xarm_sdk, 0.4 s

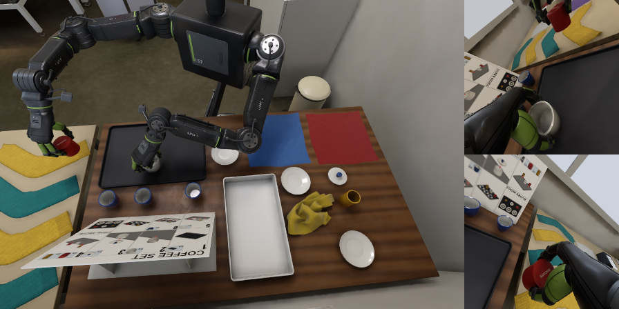R 605 -322 146, 1 1 -100, 97 26 1, 50, tips 15 12 125, 23 76 125, 6 78 125, -10 43 56, -22 42 51. L 512 -65 57, 0 0 -100, -90 43 1, 61, tips 15 -8 124, 24 -83 125, 6 -84 125, -10 -42 56, -22 -41 51. Base. Camera 690 359 802, -41 -18 -90, -42 91 1
right.set_servo_cartesian([604.8, -322.2, 146.0, 179.5, -0.3, 105.0])
right.set_gripper_position(442)
right.move_thumb(15.1, 12.2, 124.6)
right.move_index(23.4, 76.3, 125.5)
right.move_middle(6.0, 78.0, 125.1)
right.move_ring(-9.8, 42.9, 55.7)
right.move_little(-21.7, 41.6, 51.1)
left.set_servo_cartesian([511.6, -64.8, 56.9, 179.6, 0.1, -115.2])
left.set_gripper_position(537)
left.move_thumb(15.0, -8.1, 124.1)
left.move_index(23.9, -83.4, 125.2)
left.move_middle(5.9, -84.1, 125.1)
left.move_ring(-10.0, -42.5, 56.0)
left.move_little(-21.7, -41.5, 51.2)
base.move(0.0, 0.0, 0.0)

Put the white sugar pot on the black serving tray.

right.set_servo_cartesian([604.8, -322.1, 146.3, 179.6, -0.2, 105.0])
right.set_gripper_position(308)
right.move_thumb(15.9, 34.4, 121.6)
right.move_index(22.7, 65.8, 123.9)
right.move_middle(6.1, 67.3, 123.0)
right.move_ring(-9.9, 43.2, 55.3)
right.move_little(-21.0, 40.8, 51.9)
left.set_servo_cartesian([512.4, -64.7, 50.2, 179.6, 0.1, -115.2])
left.set_gripper_position(409)
left.move_thumb(16.5, -29.1, 122.1)
left.move_index(22.9, -72.3, 124.2)
left.move_middle(5.7, -74.4, 123.3)
left.move_ring(-10.1, -42.7, 55.6)
left.move_little(-21.2, -41.0, 51.6)
base.move(0.1, 0.0, 0.0)
